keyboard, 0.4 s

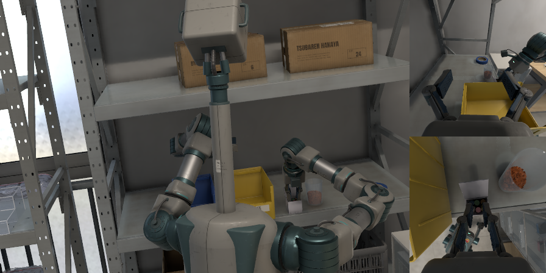R 233 719 1801, 0 90 44, 100 0 -1, 19. L 56 546 1943, 100 7 0, 0 -1 -100, 96. Base. Camera 1744, -3 25 97, 99 12 0

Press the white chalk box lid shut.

R> r29 w12
